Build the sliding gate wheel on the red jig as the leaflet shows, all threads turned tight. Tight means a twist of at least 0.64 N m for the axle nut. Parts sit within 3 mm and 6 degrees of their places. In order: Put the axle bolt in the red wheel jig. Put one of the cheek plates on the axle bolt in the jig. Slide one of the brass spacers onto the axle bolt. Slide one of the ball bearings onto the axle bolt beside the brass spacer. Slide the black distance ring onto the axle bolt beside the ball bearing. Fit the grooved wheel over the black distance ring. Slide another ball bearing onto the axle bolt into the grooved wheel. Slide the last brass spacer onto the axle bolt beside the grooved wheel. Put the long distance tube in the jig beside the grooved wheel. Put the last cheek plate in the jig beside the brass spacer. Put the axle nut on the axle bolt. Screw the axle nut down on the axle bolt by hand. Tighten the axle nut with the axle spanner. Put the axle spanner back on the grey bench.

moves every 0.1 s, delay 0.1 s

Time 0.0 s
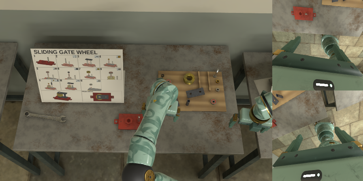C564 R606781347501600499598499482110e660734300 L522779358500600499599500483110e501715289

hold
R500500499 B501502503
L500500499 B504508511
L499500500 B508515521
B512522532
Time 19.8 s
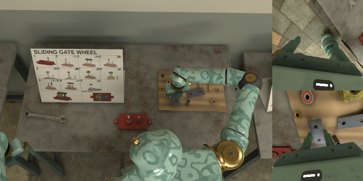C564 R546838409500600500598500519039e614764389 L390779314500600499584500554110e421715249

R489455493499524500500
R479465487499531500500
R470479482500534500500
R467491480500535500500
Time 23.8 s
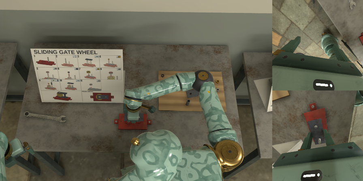C564 R496835378500600500499500400039e567772395 L390779314500600499584500554110e421715249

R501505499
R500505500
R500505500
R500504500
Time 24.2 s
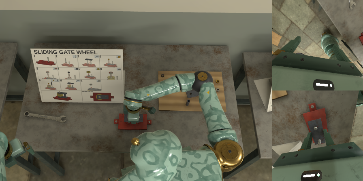C564 R496837378500600500499500400039e566773395 L390779314500600499584500554110e421715249

R501504500
R500505499
R500505499
R500505500
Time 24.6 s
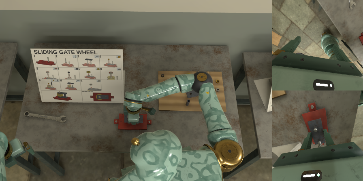C564 R496840378500600500499500400039e566775395 L390779314500600499584500554110e421715249

R501505500
R501505500
R501504500
R500505499
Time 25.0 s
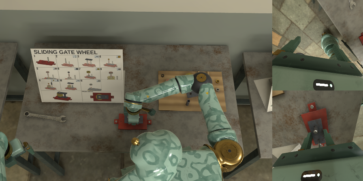C564 R496842378500600500499500400039e566776395 L390779314500600499584500554110e421715249

R500505499
R500505500
R500504500
R500504500
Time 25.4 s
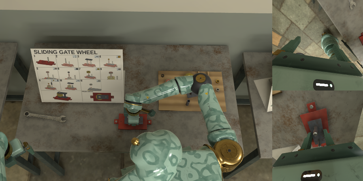C564 R496844378500600500499500400039e566777395 L390779314500600499584500554110e421715249

R500503500
hold
hold
R500499500
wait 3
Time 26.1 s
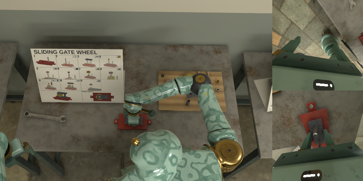C564 R496845378500600500499500400039e566778395 L390779314500600499584500554110e421715249

R500500500500500500511
hold
hold
R501499499
R501497499
